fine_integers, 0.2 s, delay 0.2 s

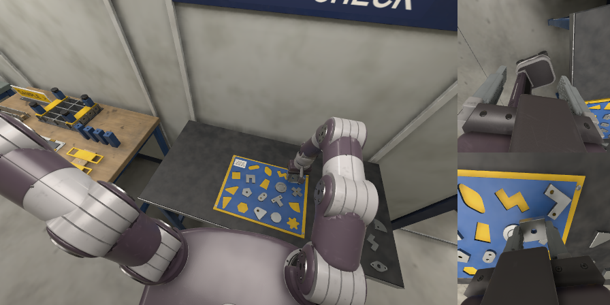R 495 -253 72, 1 -1 -100, 5 -100 1, 42. L 169 461 195, 0 0 -100, 84 -54 0, 94. Base. Camera 16 11 873, 59 8 -80, 13 -99 0
49478,-25322,7172,31330,735,149,4243,16876,46071,19493,-27542,-15016,15,9400,0,0,0

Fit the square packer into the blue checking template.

50243,-11978,7153,31385,941,127,3301,16855,46096,19481,-27560,-15024,-2,9400,1,-13,-1
